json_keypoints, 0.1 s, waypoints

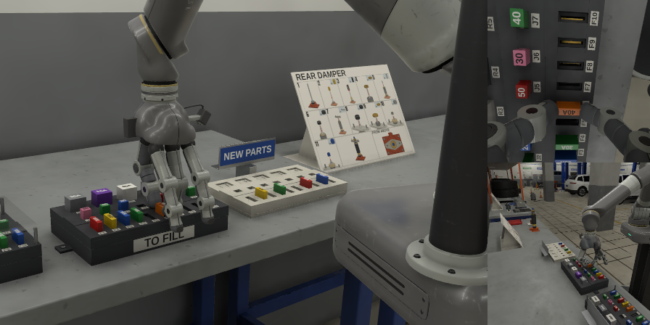R 502 306 931, -4 -1 -100, -95 -31 4, 21, tips 0 -23 174, 30 94 176, 0 21 177, -30 95 177. Camera -499 547 1317, 89 -35 -29, -35 -94 4
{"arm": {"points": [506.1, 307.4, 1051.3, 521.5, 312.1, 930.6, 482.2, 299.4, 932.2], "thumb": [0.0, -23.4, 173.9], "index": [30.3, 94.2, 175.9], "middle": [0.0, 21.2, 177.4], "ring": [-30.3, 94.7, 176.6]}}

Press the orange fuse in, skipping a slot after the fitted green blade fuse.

{"arm": {"points": [506.1, 307.5, 1052.6, 514.7, 310.0, 932.2, 489.3, 301.9, 933.2], "thumb": [0.0, -14.9, 170.5], "index": [30.3, 94.3, 175.8], "middle": [0.0, 6.3, 170.9], "ring": [-30.3, 94.6, 176.6]}}
